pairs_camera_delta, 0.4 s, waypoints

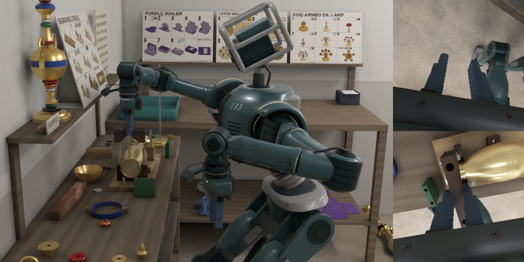R -233 -1 1823, -1 97 25, 1 -25 97, 15. L 50 227 1336, 0 97 25, -24 -24 94, 30. Base. Camera 1420, 1 -97 -25

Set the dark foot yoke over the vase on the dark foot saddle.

R: position x=+1 y=+14 z=+9 rotation rx=+0.0 ry=-0.2 rz=+0.0 grip=-15 | L: position x=+0 y=+0 z=+0 | base forward=+0 left=+0 turn_left=+0.0
